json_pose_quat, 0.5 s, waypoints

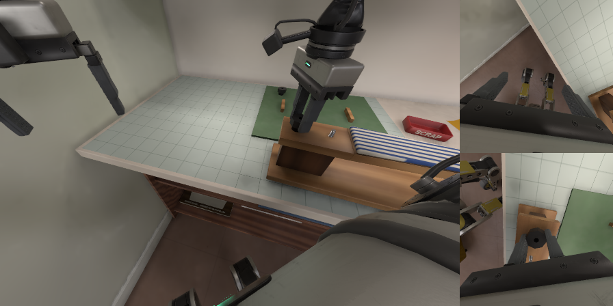R 293 -285 145, 0 0 -100, 94 -34 0, 34. L 393 91 204, 0 0 -100, 0 -100 0, 110. Base. Camera 112 -35 330, 62 -30 -72, -43 -90 0
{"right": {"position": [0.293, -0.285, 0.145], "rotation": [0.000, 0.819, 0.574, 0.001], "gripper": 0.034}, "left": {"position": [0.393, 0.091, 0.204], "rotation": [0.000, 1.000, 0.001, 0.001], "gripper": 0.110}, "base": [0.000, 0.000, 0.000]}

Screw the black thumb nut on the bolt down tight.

{"right": {"rotation": [0.000, 0.820, 0.572, 0.001], "gripper": 0.044}}
